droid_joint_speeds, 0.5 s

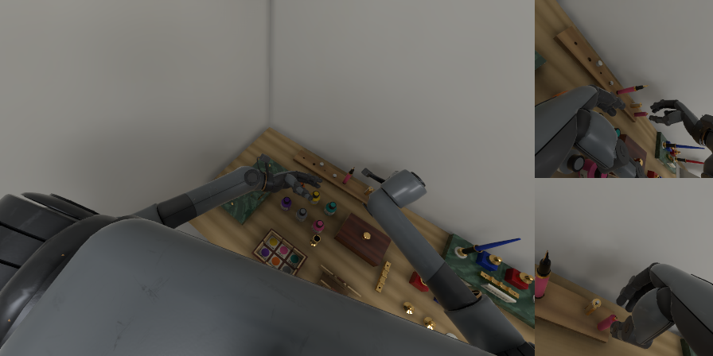R joints 9 39 -40 105 -1 -75 78, 536 -241 98, 0 0 -100, 88 -48 0, 24, tips 17 26 123, 25 67 124, 6 67 124, -13 41 67. L joints -1 34 -36 109 84 -33 56, 441 -13 143, -18 -98 0, -81 14 57, 96, tips 17 13 122, 29 -106 123, 6 -107 124, -13 -40 67. Torso joints 792. Base. Head 20 60. Camera 113 23 730, 47 17 -87, 34 -94 0

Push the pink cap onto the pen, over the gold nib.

[-0.02, -0.06, -0.05, -0.17, -0.09, 0.14, 0.05, 0.75, 0.000, 0.000, 0.000, 0.000, 0.000, 0.000, 0.000, 0.000, 0.000, 0.000, 0.000, 0.000, 0.00, 0.00, 0.00, 0.00, 0.00, 0.00, 0.00, 0.00, 0.000, 0.000, 0.000, 0.000, 0.000, 0.000, 0.000, 0.000, 0.000, 0.000, 0.000, 0.000, 0.000, 0.000, 0.000, 0.000, 0.00, 0.00]
